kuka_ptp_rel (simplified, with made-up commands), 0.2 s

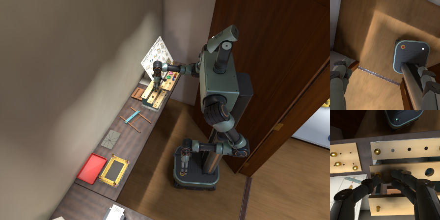R joints 1 26 98 25 -99 -66, 422 -373 131, 1 -2 -100, 35 94 -2, 21, tips 0 -18 144, 12 20 146, -12 20 147. L joints -43 8 126 1 -83 97, 184 283 73, 0 9 -100, 3 -100 -9, 126, tips 0 75 145, 12 -74 147, -12 -74 147. Torso joints 929. Base. Camera 292 873 1513, 3 -59 -81, -100 -7 1

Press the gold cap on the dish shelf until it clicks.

R: PTP_REL {A1 0.02, A2 0.25, A3 0.40, A4 0.28, A5 -0.38, A6 0.21}
R: GRIP(28.1)
R: SET_thumb({thumb_x 0.0, thumb_y -1.2, thumb_z 0.3})
L: PTP_REL {A1 0.02, A2 -0.05, A3 0.01, A4 -0.05, A5 -0.03, A6 -0.03}
